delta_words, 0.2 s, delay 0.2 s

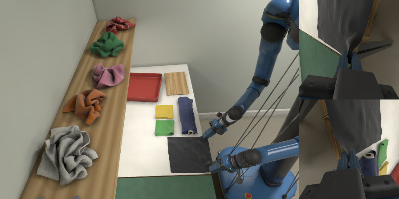R 251 1075 810, -70 70 -13, -71 -71 1, 8. L 248 1075 592, -70 70 15, 71 71 -1, 12. Base. Camera 1855, -5 68 73, 100 8 0

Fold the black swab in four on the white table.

R right 6 down 5 tipaway 0 close 8 L right 6 down 5 tipaway 0 close 7
